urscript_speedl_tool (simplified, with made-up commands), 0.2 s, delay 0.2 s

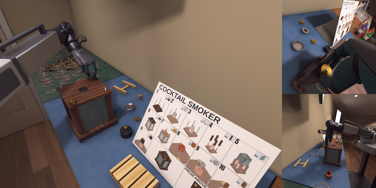R -260 378 731, 0 100 1, 79 0 -61, 20, tips 16 29 122, 24 65 123, 6 64 121, -8 28 64, -17 31 56. Base. Camera 1457, -1 56 83, 100 2 0

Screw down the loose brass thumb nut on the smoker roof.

speedl(in_tool([0.000, 0.000, 0.000, 0.00, 0.00, -0.39]), a=5)
rq_move(240)
set_thumb([-0.012, -0.065, 0.025])
set_index([0.008, 0.037, 0.011])
set_middle([0.001, 0.022, 0.011])
set_ring([0.000, 0.000, 0.000])
set_little([0.000, 0.000, 0.000])
set_base([0.000, 0.000, 0.00])
